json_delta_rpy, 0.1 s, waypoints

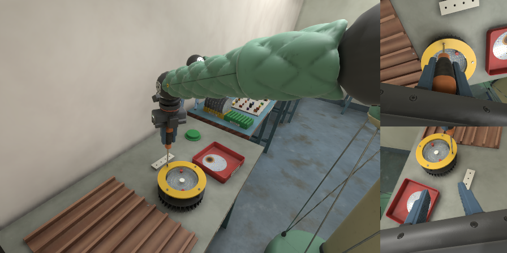R 834 -241 264, 7 71 -70, 99 -10 0, 50. L 898 -36 223, 0 0 -100, -89 -46 0, 27. Base. Camera 841 551 658, -2 -85 -53, -100 -3 9

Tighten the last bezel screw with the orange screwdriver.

{"right": {"position": {"x": -0.5, "y": 0.3, "z": 0.9}, "rotation": {"roll": 0.0, "pitch": 0.5, "yaw": -0.2}}, "left": {"position": {"x": -0.7, "y": -0.6, "z": -2.6}, "rotation": {"roll": 0.0, "pitch": 0.1, "yaw": -37.9}, "grip": 0.00}, "base": {"forward": 0.0, "left": 0.1, "turn_left": 0.0}}
